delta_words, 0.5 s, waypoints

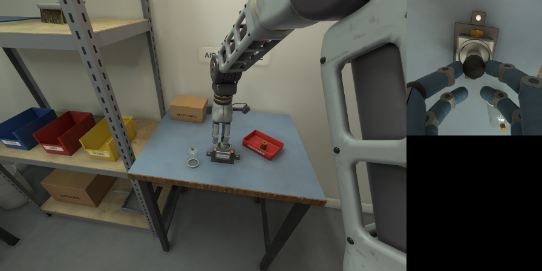R 62 409 514, -1 100 0, -1 0 -100, 22, tips 18 -19 148, 18 19 148, -18 15 147, -18 -16 147. Camera 505, 0 61 79, 100 0 0

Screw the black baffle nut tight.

R right 3 down 1 away 11 cw 34 close 17t500516494i500478491m500481492r500518493
